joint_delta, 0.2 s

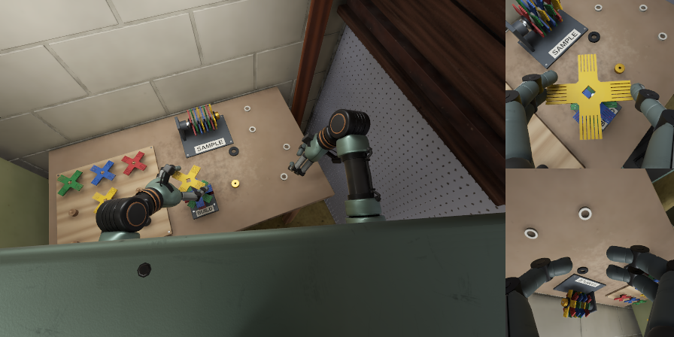R joints 1 4 103 27 -99 -147, 436 -168 132, 7 38 -92, -89 45 11, 35, tips 0 -27 130, 12 25 130, -12 25 130. L joints -34 3 132 24 -60 52, 374 166 179, 59 -34 -73, -56 -82 -7, 91, tips 0 57 146, 12 -45 147, -12 -57 146. Torso joints 881. Base. Head -4 66. Camera 111 -5 809, 41 -3 -91, -7 -100 0

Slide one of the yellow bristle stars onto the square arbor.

R498472409468585457499t500500499i500500500m500500500 L494496467515533476485t500492500i500500500m500513501 B500500500 E501500
